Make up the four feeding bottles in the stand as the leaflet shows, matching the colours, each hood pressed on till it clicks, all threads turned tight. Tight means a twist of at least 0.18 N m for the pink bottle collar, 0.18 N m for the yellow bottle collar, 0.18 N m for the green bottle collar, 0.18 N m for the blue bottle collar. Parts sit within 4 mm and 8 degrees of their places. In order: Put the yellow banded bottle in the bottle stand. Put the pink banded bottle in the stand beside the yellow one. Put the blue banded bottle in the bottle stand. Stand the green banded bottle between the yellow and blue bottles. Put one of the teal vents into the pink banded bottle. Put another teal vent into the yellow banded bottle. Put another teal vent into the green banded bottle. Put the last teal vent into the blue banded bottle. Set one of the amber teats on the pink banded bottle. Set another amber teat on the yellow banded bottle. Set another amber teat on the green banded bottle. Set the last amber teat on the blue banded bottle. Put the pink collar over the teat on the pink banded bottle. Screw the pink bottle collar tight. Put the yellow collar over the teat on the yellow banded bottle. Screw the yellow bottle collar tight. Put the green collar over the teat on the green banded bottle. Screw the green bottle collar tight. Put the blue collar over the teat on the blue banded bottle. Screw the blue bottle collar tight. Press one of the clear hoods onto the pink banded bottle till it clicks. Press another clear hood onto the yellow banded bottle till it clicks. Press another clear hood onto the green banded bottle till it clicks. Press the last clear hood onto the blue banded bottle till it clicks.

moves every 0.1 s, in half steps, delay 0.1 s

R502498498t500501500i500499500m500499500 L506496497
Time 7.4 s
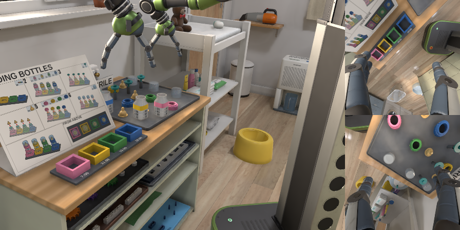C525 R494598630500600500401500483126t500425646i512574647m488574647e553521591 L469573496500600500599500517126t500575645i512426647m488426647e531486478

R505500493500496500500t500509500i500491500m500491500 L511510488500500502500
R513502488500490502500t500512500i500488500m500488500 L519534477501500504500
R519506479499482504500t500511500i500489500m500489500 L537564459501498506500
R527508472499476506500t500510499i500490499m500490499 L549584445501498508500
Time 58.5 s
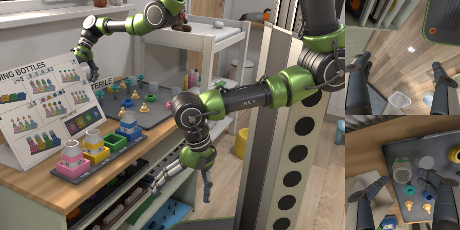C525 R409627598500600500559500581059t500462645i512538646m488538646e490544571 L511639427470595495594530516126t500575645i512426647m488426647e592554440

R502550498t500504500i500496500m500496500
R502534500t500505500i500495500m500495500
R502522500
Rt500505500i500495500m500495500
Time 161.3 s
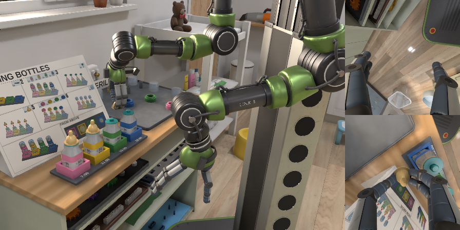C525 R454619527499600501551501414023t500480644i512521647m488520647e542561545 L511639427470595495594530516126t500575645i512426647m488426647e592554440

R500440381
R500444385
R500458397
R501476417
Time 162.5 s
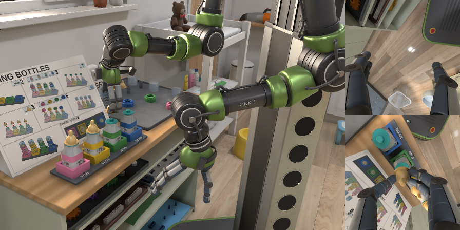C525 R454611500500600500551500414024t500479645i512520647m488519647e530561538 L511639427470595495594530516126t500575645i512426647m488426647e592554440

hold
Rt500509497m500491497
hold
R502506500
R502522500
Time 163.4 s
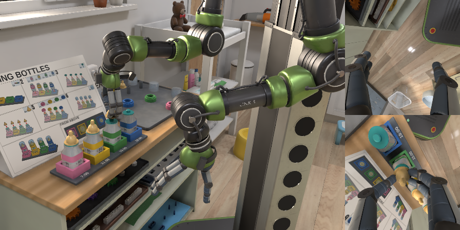C525 R454617500500600500551500414023t500479645i512520647m488519647e531561538 L511639427470595495594530516126t500575645i512426647m488426647e592554440

R502516500
hold
hold
hold
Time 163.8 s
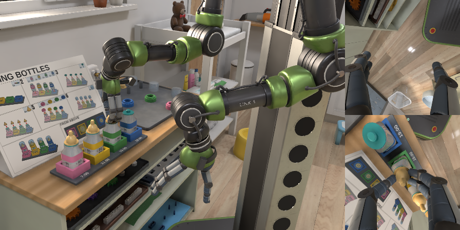C525 R454620500500600500551500414023t500479645i512520647m488519647e531561538 L511639427470595495594530516126t500575645i512426647m488426647e592554440

R500500502t500508497i500492497m500492497
Rt500503499i500496499m500496499
Rt500499500i500501500m500501500
Rt500498500i500502500m500502500
Rt500497500i500503500m500503500
Rt500497500i500504500m500504500
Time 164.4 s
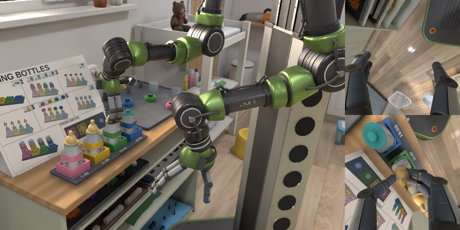C525 R454620500500600500551500414026t500478645i512521647m488520647e531561538 L511639427470595495594530516126t500575645i512426647m488426647e592554440

Ri500503500
Rm500503500
Rt500499500m500503500
R502488500t500498500i500501500
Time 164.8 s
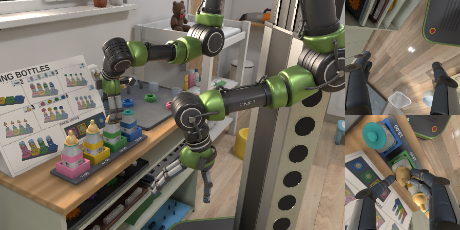C525 R454620500500600500551500414033t500475645i512525647m488524647e531561538 L511639427470595495594530516126t500575645i512426647m488426647e592554440

R502472500
R502454500
R502444502t500498500i500502500m500501499
R500448526t500497500i500503500m500503499
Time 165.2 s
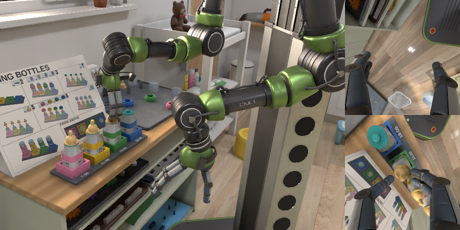C525 R454614500500600500551500414036t500473645i512526647m488526647e531561538 L511639427470595495594530516126t500575645i512426647m488426647e592554440

R496458561
R495478598
R494496620
R494510630
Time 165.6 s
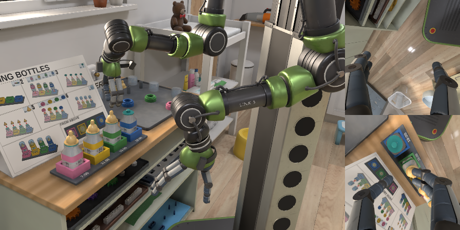C525 R453609514500600500551499414041t500471645i512528647m488528646e536562542 L511639427470595495594530516126t500575645i512426647m488426647e592554440

R492514634
R492516634
R492516634
R492516634502502502500
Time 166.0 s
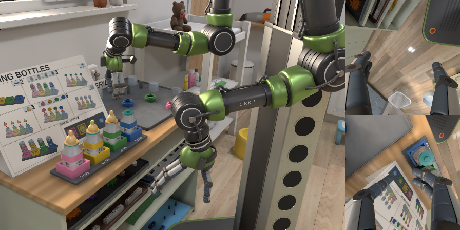C525 R451611537501600499551499414041t500471645i512528647m488529646e543561545 L511639427470595495594530516126t500575645i512426647m488426647e592554440

R492516634
R492518634
R492518632
R492518634
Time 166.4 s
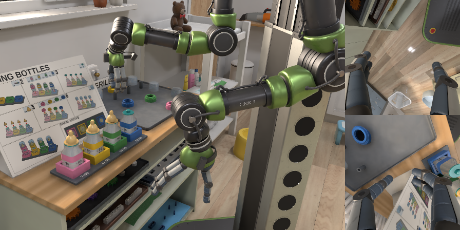C525 R449614560500600499551499414041t500471645i512528647m488529646e544561543 L511639427470595495594530516126t500575645i512426647m488426647e592554440

R492516634
R492516634
R492516632
R492516634
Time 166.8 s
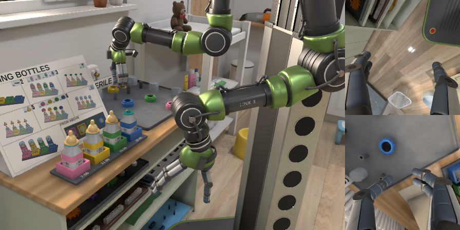C525 R448617583500600499551499414041t500471645i512528647m488529646e539562542 L511639427470595495594530516126t500575645i512426647m488426647e592554440

R490516635
R490516635
R490516635
R492516634
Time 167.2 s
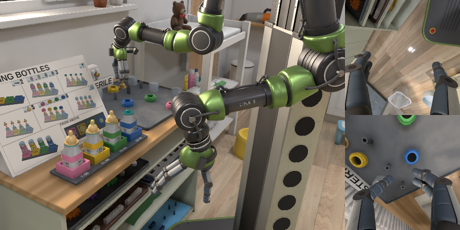C525 R446621606500600499551499414041t500471645i512528647m488529646e529561547 L511639427470595495594530516126t500575645i512426647m488426647e592554440

R492516634
R492516632
R492514632
R492514632
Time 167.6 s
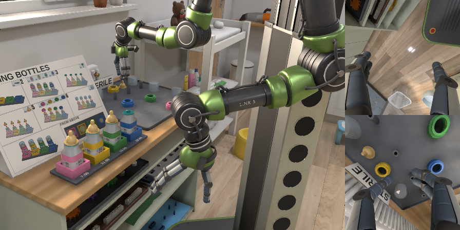C525 R445624630500600499551499414041t500471645i512528647m488529646e518559559 L511639427470595495594530516126t500575645i512426647m488426647e592554440

R492516632
R494522616
R495526594
R498530561
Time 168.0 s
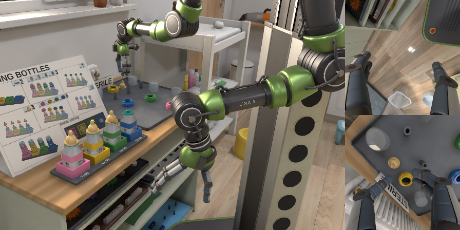C525 R443628651500600499551499414041t500471645i512528647m488529646e509552574 L511639427470595495594530516126t500575645i512426647m488426647e592554440

R500530530
R501524508
R502516498
R502508498
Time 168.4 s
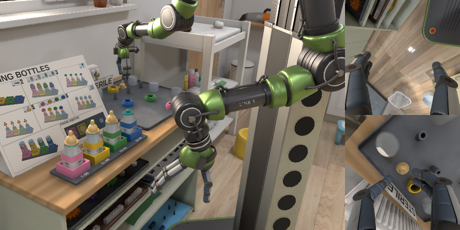C525 R443633655500600500551500414041t500471645i512528647m488529646e506549578 L511639427470595495594530516126t500575645i512426647m488426647e592554440

hold
hold
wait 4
R503496495
hold
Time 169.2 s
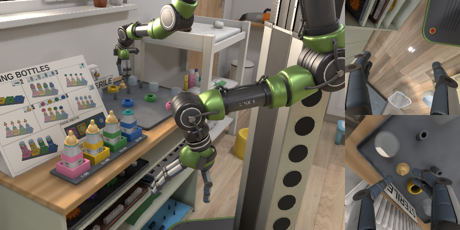C525 R443633655500600500551500414041t500471645i512528647m488529646e506549578 L511639427470595495594530516126t500575645i512426647m488426647e592554440

hold
hold
R498518498
R495540497
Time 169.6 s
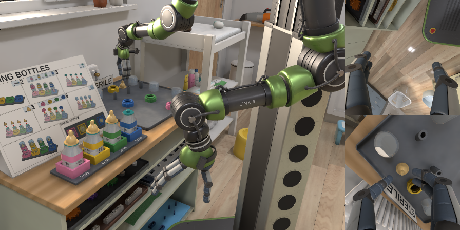C525 R443634654500600500551500414041t500471645i512528647m488529646e506549578 L511639427470595495594530516126t500575645i512426647m488426647e592554440

R495556497
R498556498
R500544498
R502530498
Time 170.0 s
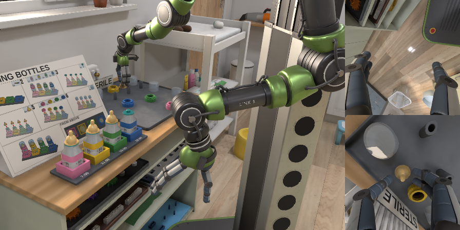C525 R442644654500600500551500414041t500471645i512528647m488529646e501545583 L511639427470595495594530516126t500575645i512426647m488426647e592554440

hold
hold
hold
Rt500504500i500495500m500496500
Rt500505500i500494500
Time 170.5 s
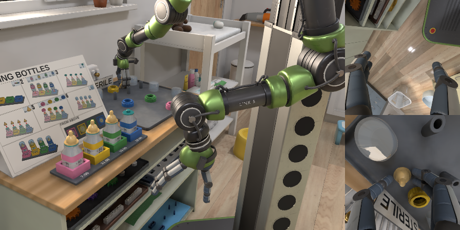C525 R442646654500600500551500414041t500471645i512528647m488529646e500544584 L511639427470595495594530516126t500575645i512426647m488426647e592554440

Rm500496500
Rt500505500i500494500m500496500
Rt500505500i500494500m500496500
Ri500494500m500496500
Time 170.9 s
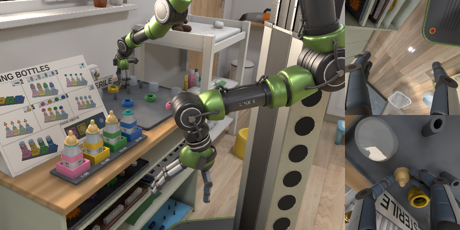C525 R442646654500600500551500414029t500476645i512521647m488524646e500544584 L511639427470595495594530516126t500575645i512426647m488426647e592554440

Rt500505500i500494499m500496500
Rt500499500i500499499m500496500
Rm500496500
Rm500496500
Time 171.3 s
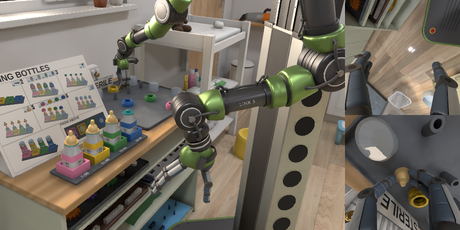C525 R442646654500600500551500414025t500478646i512520647m488520646e500544584 L511639427470595495594530516126t500575645i512426647m488426647e592554440

Rm500496501
Rt500505499i500497500m500499500
Rt500509498i500495499m500497499
Rt500512496i500492498m500495497
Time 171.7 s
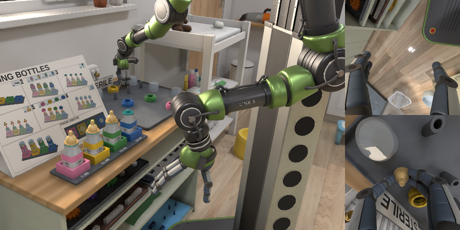C525 R442645654500600500551500414024t500477646i512519647m488518647e500544584 L511639427470595495594530516126t500575645i512426647m488426647e592554440

hold
Rt500510497i500492498m500492498
Rm500492498
hold
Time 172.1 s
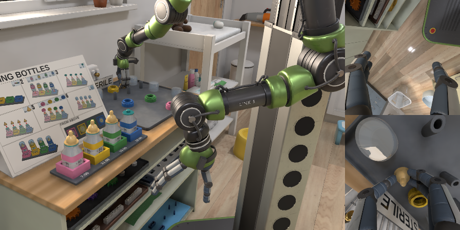C525 R442645654500600500551500414022t500480645i512518647m488518646e500544584 L511639427470595495594530516126t500575645i512426647m488426647e592554440

Ri500492497
hold
hold
hold
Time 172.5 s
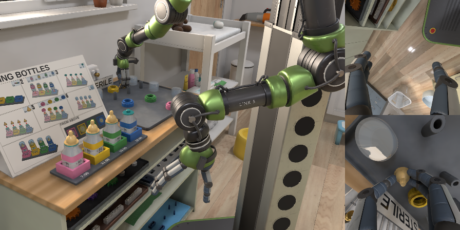C525 R442645654500600500551500414021t500479645i512518646m488518646e500544584 L511639427470595495594530516126t500575645i512426647m488426647e592554440

R501478496
R502456488
R507434461
R514428427
